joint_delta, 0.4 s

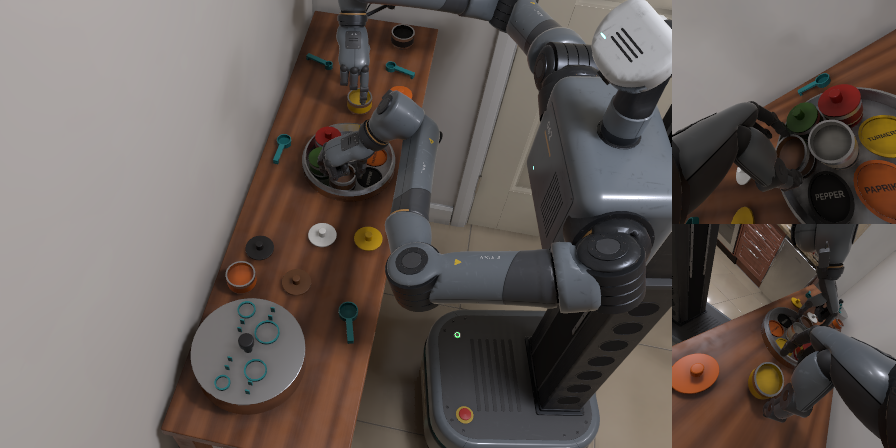R joints 7 73 6 99 111 -96 -74, 455 -416 76, 1 0 -100, 0 100 0, 50, tips 17 1 123, 28 91 125, 6 43 75, -13 40 67. L joints 74 11 -79 97 36 -96 102, 491 -176 49, 1 1 -100, -100 -7 -1, 35, tips 17 -10 124, 26 -77 125, 6 -45 64, -14 -43 57. Torso joints 645. Base. Camera 492 737 1209, 1 -56 -83, -100 -1 0

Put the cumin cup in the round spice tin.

R496494490504487510497491t500507500i499494500m500500499r500500500 L500500501501500499499486t500496500i500504500m500500500r500500500 B500500500
